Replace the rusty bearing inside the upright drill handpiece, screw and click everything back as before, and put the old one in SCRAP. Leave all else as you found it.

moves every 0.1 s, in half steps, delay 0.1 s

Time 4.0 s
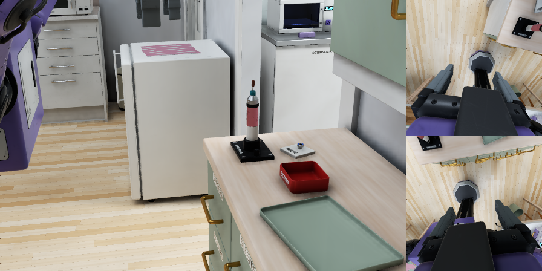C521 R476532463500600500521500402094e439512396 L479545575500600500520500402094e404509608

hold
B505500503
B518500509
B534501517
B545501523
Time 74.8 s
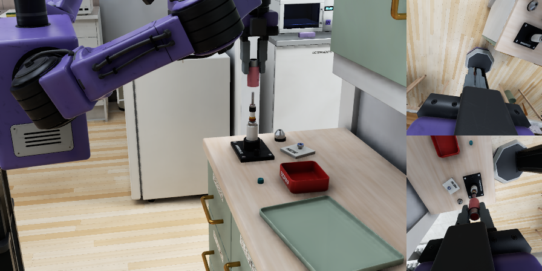C521 R527567522500600500401500487026e501528444 L486567570500600500529500404006e417509617

R501468452498602501500
R501498434500624500500
R502534416500638500500e468476424
R502560403500644500500e468490411
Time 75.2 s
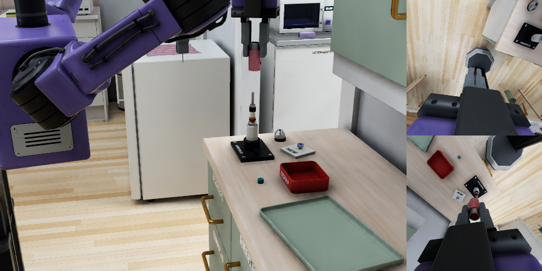C521 R527559516500600500408500539026e495519439 L486567570500600500529500404006e417509617

R502576396501646502500e467500410
R502580393501646502500e464502412
R500580394501646502500e460504417
R499580396498646501500e461506425
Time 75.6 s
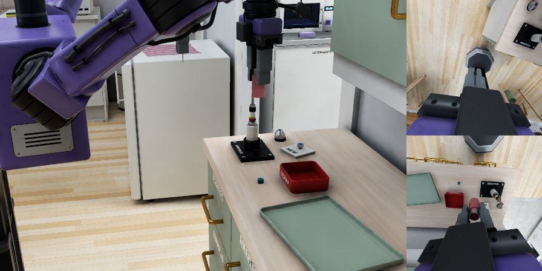C521 R528571498500600501470500595026e490518423 L486567570500600500529500404006e417509617

R500580397498646501500
R500582397498644501500
R502586406500644500500
R502590416500642500500e470514457
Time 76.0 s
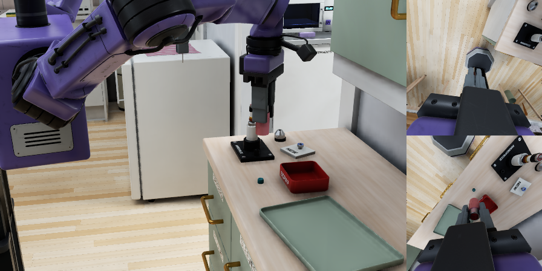C521 R528585480500600500554500584026e483519410 L485567570500600500529500404006e417509617

R501590432498628501500e481512472
R499588448498608501500e492512483
R500578467498574501500
R500566483500544500500
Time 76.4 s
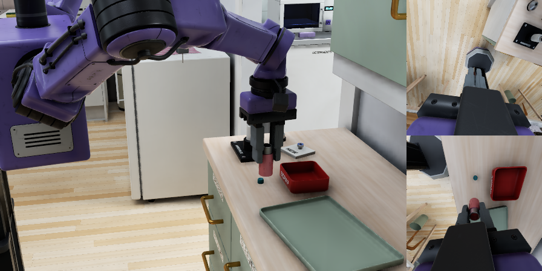C521 R529601467500600500598500521026e479521404 L486567569500600500529500404006e417509617

R500548493
R500532497
R500516500
hold
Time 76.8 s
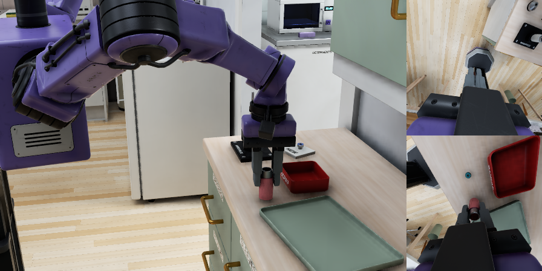C521 R529611465500600500600500502026e480523404 L486567570500600500529500404006e417509617

hold
hold
R500502500
R500500500500500500511
hold
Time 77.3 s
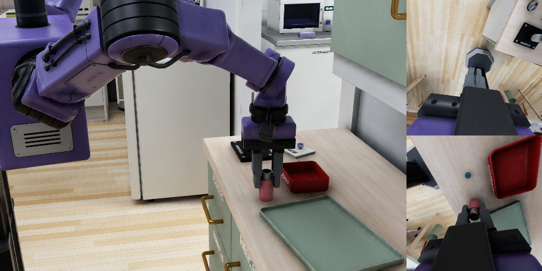C521 R529611465500600500600500502026e480523404 L485567570500600500529500404006e417509617

hold
hold
R498496501
R498484501
R500466500
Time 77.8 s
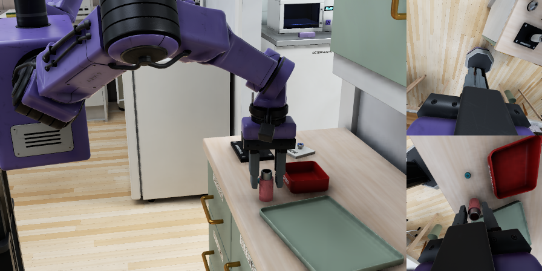C521 R529611465500600500600500502037e480523404 L486567570500600500529500404006e417509617

R501444502
R500424507500500500491e482478499
R498412521e484470509
R499408538e489462526
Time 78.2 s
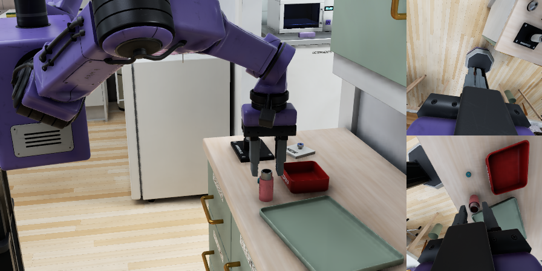C521 R529603465500600500600500502029e478520404 L486567570500600500529500404006e417509617

R499416561e501454547
R498428584e511452564
R498446607e524454585
R497462625e529460598
